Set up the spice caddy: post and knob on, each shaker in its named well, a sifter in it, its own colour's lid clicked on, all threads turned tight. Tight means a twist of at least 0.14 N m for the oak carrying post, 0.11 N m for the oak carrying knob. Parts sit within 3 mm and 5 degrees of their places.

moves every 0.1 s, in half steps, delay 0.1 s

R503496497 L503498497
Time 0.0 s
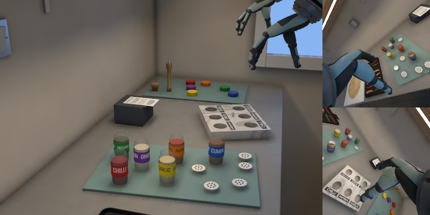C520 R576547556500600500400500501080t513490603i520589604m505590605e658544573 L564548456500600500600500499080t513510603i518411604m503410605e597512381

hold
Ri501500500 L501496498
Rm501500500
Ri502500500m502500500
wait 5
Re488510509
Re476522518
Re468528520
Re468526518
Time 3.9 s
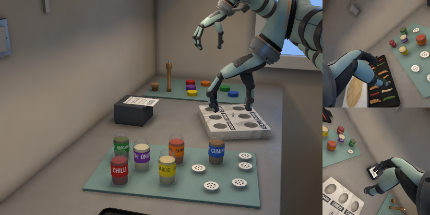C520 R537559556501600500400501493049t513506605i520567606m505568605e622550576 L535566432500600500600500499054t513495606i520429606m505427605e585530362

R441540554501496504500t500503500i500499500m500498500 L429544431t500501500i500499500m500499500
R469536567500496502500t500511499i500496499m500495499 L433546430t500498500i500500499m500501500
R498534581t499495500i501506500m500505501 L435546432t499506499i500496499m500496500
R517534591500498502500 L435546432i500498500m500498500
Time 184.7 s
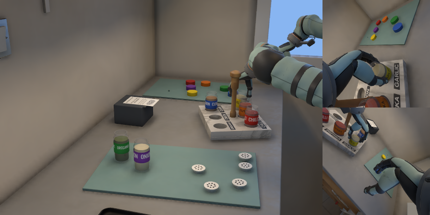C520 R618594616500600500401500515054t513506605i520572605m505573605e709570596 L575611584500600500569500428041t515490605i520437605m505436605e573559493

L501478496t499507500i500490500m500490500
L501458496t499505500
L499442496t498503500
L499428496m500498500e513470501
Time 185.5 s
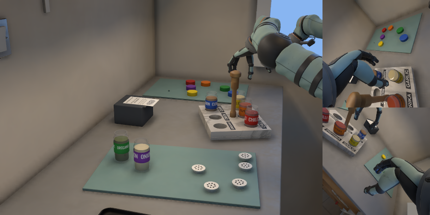C520 R618594616500600500401500515054t513506605i520572605m505573605e709570596 L573587582500600500568500426056t513495605i520426605m505426605e575548491

L458420447500510502500
L448440433500510500500
L439464422500510500500
L434484420500510500500
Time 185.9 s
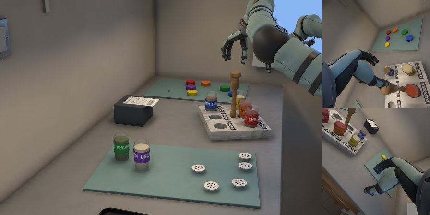C520 R618594616500600500401500515054t513506605i520572605m505573605e709570596 L564571570500600500562500422056t513495605i520426605m505426605e569542480

L434500418500510500500
L434510418500510498500
L434516418498510499500e466518422
L434516418498510500500e471522425
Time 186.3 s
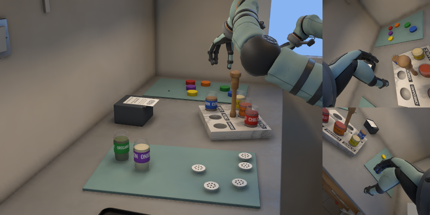C520 R617594616500600500401500515054t513506605i520572605m505573605e709570596 L551572555500600501556501417056t513495605i520426605m505426605e558545462

L434516420500510500500e475528426
L434520420500510500500
L435524421498510500500
L435524423498510499500
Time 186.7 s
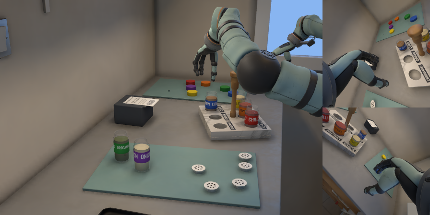C520 R617594616500600500401500515054t513506605i520572605m505573605e709570596 L534577535500600501549501413056t513495605i520426605m505426605e553549444

L435526423500512498500
L435528423500512500500
L435530423500510500500
L436530425500510500500
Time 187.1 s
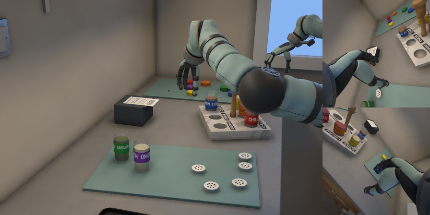C520 R617594616500600500401500515054t513506605i520572605m505573605e709570596 L520584518501600501541500409056t513495605i520426605m505426605e552555430

L436530427498510500500
L436530427498510500500
L436530425500510502500
L435530423500510502500e501512487
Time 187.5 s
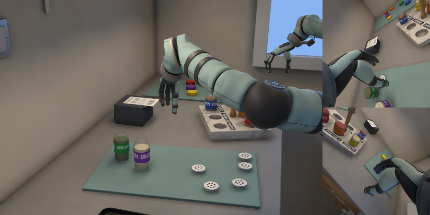C520 R617594616500600500401500515054t513506605i520572605m505573605e709570596 L505591502501600500534500406056t513495605i520426605m505426605e552560421

L436528425498510500500
L439524431498510500500
L453522444500508500500
L467514461500506502500
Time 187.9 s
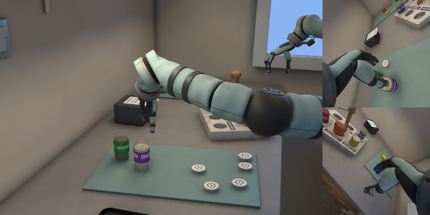C520 R617594616500600500401500515054t513506605i520572605m505573605e709570596 L491598486501600501527500404056t513495605i520426605m505426605e552563419

L484506479
L498498492
hold
hold
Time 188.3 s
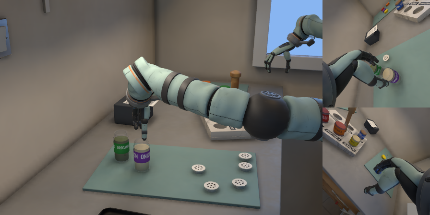C520 R617594616500600500401500515054t513506605i520572605m505573605e709570596 L487600482500600501525501403056t513495605i520426605m505426605e552565420

hold
hold
L502496501
L505496503
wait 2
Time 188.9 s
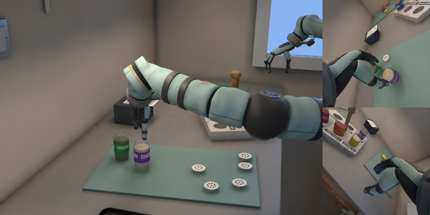C520 R617594616500600500401500515054t513506605i520572605m505573605e709570596 L488600483500600501525500403056t513495605i520426605m505426605e552564420

hold
L504510499
L503524497
L503534497
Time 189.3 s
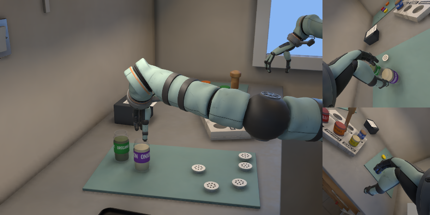C520 R617594616500600500401500515054t513506605i520572605m505573605e709570596 L488601483500600500525500403056t513495605i520426605m505426605e552565419

L504538499
L502534500
L502526500
L504512499
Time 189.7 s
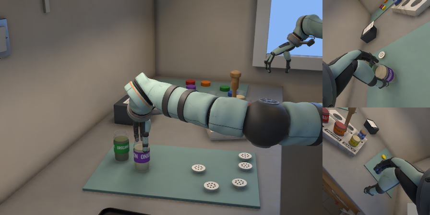C520 R617594616500600500401500515054t513506605i520572605m505573605e709570596 L488610483500600501525500403056t513495605i520426605m505426605e552568418

hold
hold
hold
Lt500496500i500505500m500506500
Lt500490500i500511500m500511500
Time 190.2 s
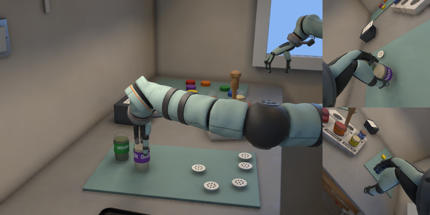C520 R617594616500600500401500515054t513506605i520572605m505573605e709570596 L488611483500600501525501403056t513495605i520427605m505426605e552568418

Lt500489500i500512500m500512500
Lt500490500i500507500m500505500
Lt500502500i500505500m500499500
Lt500494499i499503499m500504499
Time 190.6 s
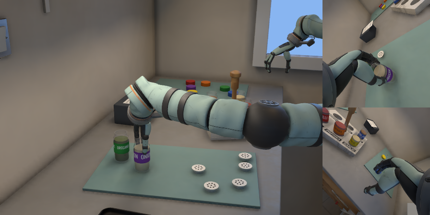C520 R617594616500600500401500515054t513506605i520572605m505573605e709570596 L488611483500600501525500403039t513488605i520436606m505435606e552568418

Lt501487497i499507498m500508497
Lt501485498m500508498
Lt501485497i499508499m500508498
hold
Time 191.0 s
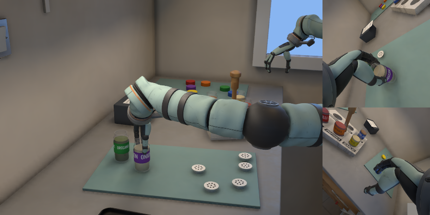C520 R617594616500600500401500515054t513506605i520572605m505573605e709570596 L488611483500600501525500403037t513487605i520438605m505436605e552569418

L504488499
L504472499500498500500
L511458510500494500500
L523452525500488500500
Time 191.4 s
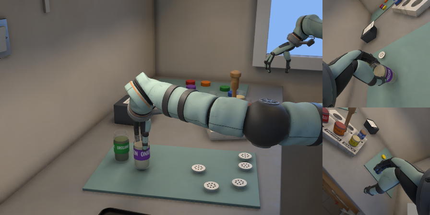C520 R617594616500600500401500515054t513506605i520572605m505573605e709570596 L488608483500600501526500403037t513487604i520438605m505437605e552568418

L538454544500486500500t501483497i499508498m500509498
Re494502501 L553460565500486500500t501481496i499509498e500476510
L562468575500488500500t501479496i499510498m500511497
L566476580500490500500
